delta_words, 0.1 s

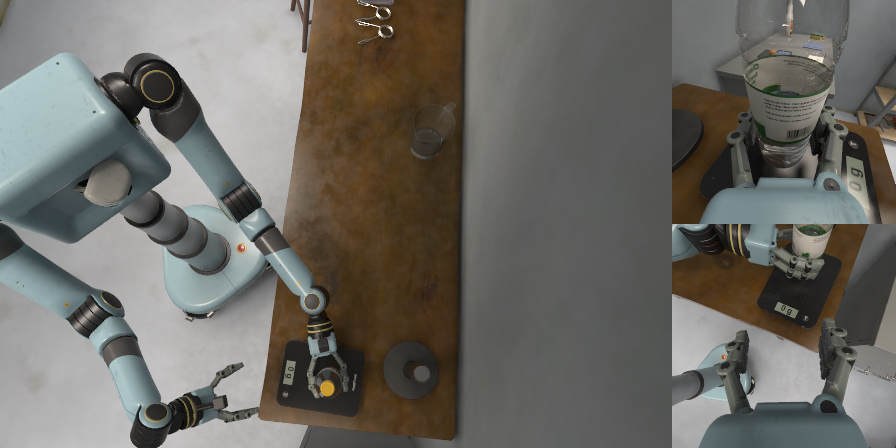R -224 1075 -96, 63 74 23, 32 2 -95, 86. L -27 1149 -108, 17 20 -96, -98 -1 -18, 59. Camera 1233, -1 96 27, 100 1 0

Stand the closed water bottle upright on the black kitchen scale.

R right 0 L down 2 away 1 close 3
